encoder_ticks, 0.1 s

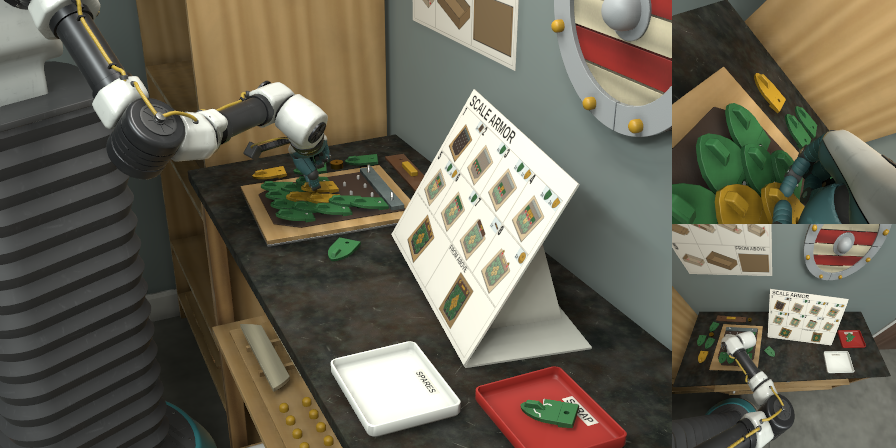R joints -13 51 107 76 -50 -63, 397 -361 37, 29 -6 -95, 48 87 10, 0, tips 17 36 107, 19 55 109, 7 44 66, -10 42 59, -21 41 53. Torso joints 456. Base. Camera -675 -1574 748, 61 66 -44, 72 -69 -4
1898,2625,3267,2909,1480,1330,0,17,36,107,19,55,109,7,44,66,-10,42,59,-21,41,53,456,0,0,2048

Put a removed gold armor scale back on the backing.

1898,2624,3263,2912,1480,1325,0,18,40,105,19,51,107,7,44,66,-10,42,59,-21,41,53,456,0,0,2048
